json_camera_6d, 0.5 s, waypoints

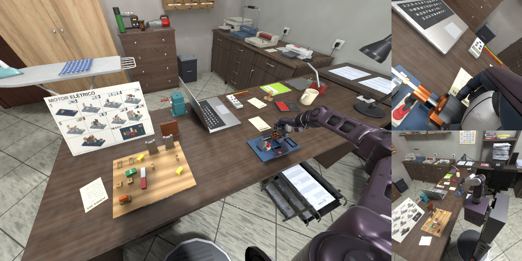R 416 11 690, 1 70 72, -36 -67 65, 17, tips 13 21 103, 12 64 105, 5 38 53, -9 35 47, -18 35 42. Base. Head -13 46. Camera 613, 0 -70 -72
{"arm": {"position": [0.416, 0.011, 0.690], "rotation": [-0.934, 0.260, -0.246, -0.357, -0.668, 0.652], "gripper": 0.017, "thumb": [0.013, 0.021, 0.103], "index": [0.012, 0.064, 0.105], "middle": [0.005, 0.038, 0.053], "ring": [-0.009, 0.035, 0.047], "little": [-0.018, 0.035, 0.042]}, "base": [0.000, 0.000, 0.000], "head": [-0.219, 0.799]}

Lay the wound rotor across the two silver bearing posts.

{"arm": {"position": [0.414, 0.012, 0.691], "rotation": [-0.934, 0.261, -0.243, -0.357, -0.668, 0.653], "gripper": 0.002, "thumb": [0.016, 0.041, 0.098], "index": [0.016, 0.033, 0.095], "middle": [0.005, 0.037, 0.053], "ring": [-0.009, 0.036, 0.046], "little": [-0.018, 0.035, 0.042]}, "base": [0.000, 0.000, 0.000], "head": [-0.219, 0.799]}
